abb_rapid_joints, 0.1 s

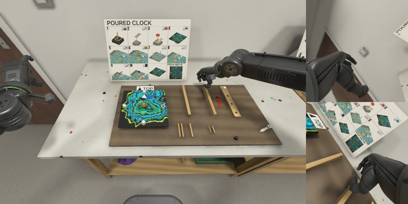R joints 100 52 -114 93 79 -40 28, 604 -237 64, 0 0 -100, 94 35 0, 13, tips 14 21 90, 14 58 92, 5 37 63, -8 34 55, -18 33 50. L joints 112 95 -123 135 -16 -61 99, 506 406 216, 77 27 -57, -54 -19 -82, 45, tips 13 0 102, 13 -79 103, 5 -37 62, -8 -34 55, -18 -33 51. Torso joints 683. Base. Head 0 50. Camera 130 1 499, 64 0 -77, 0 -100 0
T_ROB_R: MoveAbsJ [100.4,52.0,-114.1,92.8,78.9,-39.6,27.8], vmax, fine, tool0;
T_ROB_R: g_MoveTo 13.3;
T_ROB_R: Set_thumb [14.0,21.2,90.3];
T_ROB_R: Set_index [14.2,57.5,91.6];
T_ROB_R: Set_middle [5.3,36.6,62.5];
T_ROB_R: Set_ring [-8.0,34.0,55.2];
T_ROB_R: Set_little [-18.1,32.9,49.7];
T_ROB_L: MoveAbsJ [111.9,94.8,-123.3,134.8,-15.7,-61.3,99.2], vmax, fine, tool0;
T_ROB_L: g_MoveTo 45.1;
T_ROB_L: Set_thumb [12.9,0.1,101.7];
T_ROB_L: Set_index [13.1,-78.7,103.0];
T_ROB_L: Set_middle [5.2,-36.6,62.2];
T_ROB_L: Set_ring [-8.2,-33.9,55.4];
T_ROB_L: Set_little [-18.2,-33.0,50.6];
Set_torso [683.3];
Set_base [0.0,0.0,0.0];
Set_head [0.0,50.0];

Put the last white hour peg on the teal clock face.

T_ROB_R: MoveAbsJ [98.3,57.6,-111.8,85.0,90.6,-39.0,8.2], vmax, fine, tool0;
T_ROB_R: g_MoveTo 13.5;
T_ROB_R: Set_thumb [13.6,21.3,90.3];
T_ROB_R: Set_index [14.0,57.8,91.6];
T_ROB_R: Set_middle [5.3,36.0,61.9];
T_ROB_R: Set_ring [-8.0,34.0,55.3];
T_ROB_R: Set_little [-18.0,32.9,49.8];
T_ROB_L: MoveAbsJ [111.9,94.7,-123.3,134.8,-15.7,-61.4,99.2], vmax, fine, tool0;
T_ROB_L: g_MoveTo 44.8;
T_ROB_L: Set_thumb [13.5,-0.7,101.8];
T_ROB_L: Set_index [13.2,-78.7,102.9];
T_ROB_L: Set_middle [5.2,-36.4,62.8];
T_ROB_L: Set_ring [-8.3,-33.7,55.7];
T_ROB_L: Set_little [-18.0,-32.7,50.3];
Set_base [0.0,0.1,0.0];
